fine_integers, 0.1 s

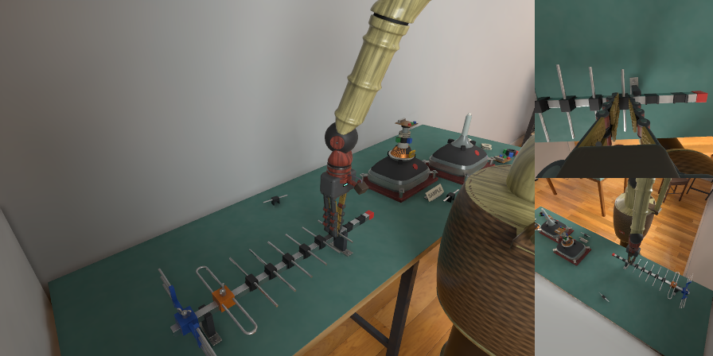R 416 234 862, 1 1 -100, 6 -100 -1, 19. Base. Camera -126 794 1432, 75 -47 -47, -55 -83 -5
41577,23400,86225,-31348,-951,-132,1878,0,0,0

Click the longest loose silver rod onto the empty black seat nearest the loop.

41470,23340,85123,-31347,-995,-63,901,2,-1,-2
